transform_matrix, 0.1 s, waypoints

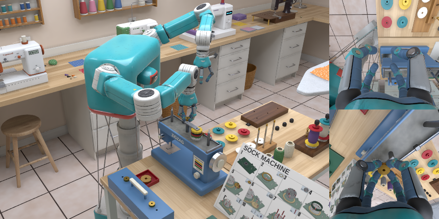R 374 -171 297, 1 0 -100, 54 84 0, 20, tips 0 -16 123, 15 0 124, 0 17 122, -18 0 123. L 367 107 362, 1 0 -100, 98 19 1, 41, tips 0 27 123, 28 0 124, 0 -27 123, -28 0 123. Base. Camera 702 -1425 1058, -29 83 -49, 95 33 0
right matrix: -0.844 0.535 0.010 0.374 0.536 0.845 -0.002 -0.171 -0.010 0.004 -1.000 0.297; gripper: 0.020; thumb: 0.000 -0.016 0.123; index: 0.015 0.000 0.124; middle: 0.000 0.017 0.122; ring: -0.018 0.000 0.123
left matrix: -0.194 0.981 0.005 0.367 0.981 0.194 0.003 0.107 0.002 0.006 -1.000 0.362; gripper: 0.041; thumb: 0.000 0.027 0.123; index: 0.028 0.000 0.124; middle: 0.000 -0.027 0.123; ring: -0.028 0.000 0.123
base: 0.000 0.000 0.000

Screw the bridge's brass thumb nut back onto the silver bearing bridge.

right matrix: -0.884 0.468 0.010 0.372 0.468 0.884 -0.001 -0.150 -0.009 0.003 -1.000 0.293; gripper: 0.005; thumb: 0.000 -0.002 0.116; index: -0.006 -0.002 0.112; middle: 0.000 0.000 0.113; ring: 0.002 -0.002 0.112
left matrix: -0.200 0.980 0.007 0.367 0.980 0.200 0.004 0.107 0.003 0.008 -1.000 0.362; thumb: 0.000 0.028 0.123
